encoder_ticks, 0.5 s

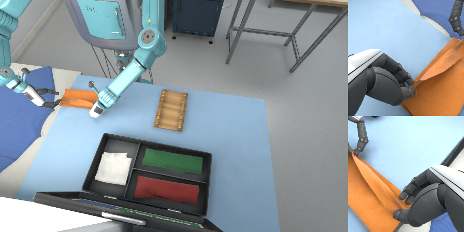R joints 58 40 -68 70 95 -67 15, 471 -197 903, -60 37 -71, 80 33 -50, 21, tips 15 29 125, 21 65 125, 4 65 125. L joints 77 15 -109 58 122 -43 18, 482 12 884, -60 -38 -70, -79 40 47, 0, tips 15 -44 122, 22 -56 125, 4 -55 124. Torso joints 391. Base. Camera 894 441 1683, -46 -4 -89, -14 99 3
2710,2505,1271,2839,3125,1288,2219,21,15,29,125,21,65,125,4,65,125,2922,2224,811,2707,3433,1564,2255,0,15,-44,122,22,-56,125,4,-55,124,391,0,0,2048

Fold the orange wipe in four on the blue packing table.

2720,2582,1229,3075,2906,1377,2514,34,15,21,124,21,72,125,4,72,125,2924,2225,811,2708,3432,1564,2256,0,17,-56,117,20,-45,121,4,-52,123,390,0,0,2048
